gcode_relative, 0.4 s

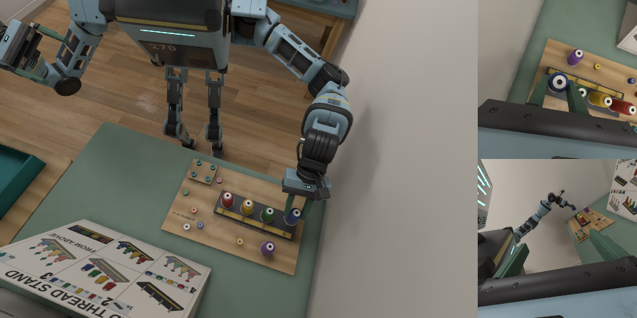R 381 -245 315, 26 96 -11, 89 -28 -36, 110. L 664 432 131, 53 -6 -85, -12 -99 0, 34. Base. Camera 860 259 778, -47 1 -88, -9 99 6

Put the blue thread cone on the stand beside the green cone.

T2 G91 G1 X-0.4 Y2.8 Z-12.3 A0.0 B0.0 C0.2 S0.3
